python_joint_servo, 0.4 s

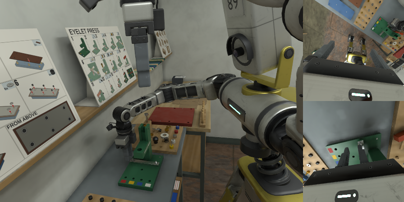R joints 72 41 -78 88 78 -89 64, 489 -208 893, -2 1 -100, -32 -95 0, 27. L joints 161 18 -131 70 -27 108 -143, 376 148 1347, 0 0 -100, 0 -100 0, 110. Torso joints 426. Base. Camera 369 530 1429, -1 -94 -35, -100 4 -8
right.servo_j([1.259, 0.717, -1.370, 1.536, 1.357, -1.559, 1.122])
right.gripper.move(0.027)
left.servo_j([2.810, 0.314, -2.287, 1.217, -0.479, 1.893, -2.501])
left.gripper.move(0.110)
torso.move(0.426)
base.move(0.000, 0.000, 0.000)

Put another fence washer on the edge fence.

right.servo_j([1.260, 0.979, -1.313, 1.678, 1.368, -1.564, 0.995])
right.gripper.move(0.030)
